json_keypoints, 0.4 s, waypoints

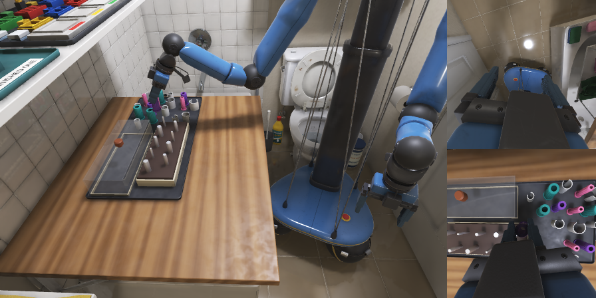R 401 -690 166, 28 -42 -87, -83 -56 0, 27. L 510 150 55, 0 0 -100, 0 -100 0, 94. Camera 1078 -10 683, -66 -37 -66, -46 89 -4
{"right": {"points": [368.0, -640.1, 269.9, 420.9, -677.0, 166.0, 381.9, -703.4, 166.2]}, "left": {"points": [510.2, 149.6, 174.8, 510.2, 92.7, 54.7, 510.2, 206.7, 54.8]}}

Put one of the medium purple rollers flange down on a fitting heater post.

{"right": {"points": [485.0, -565.0, 269.2, 543.8, -587.9, 164.8, 515.4, -620.8, 165.1]}, "left": {"points": [510.5, 149.8, 174.6, 510.5, 92.8, 54.6, 510.4, 206.8, 54.6]}}
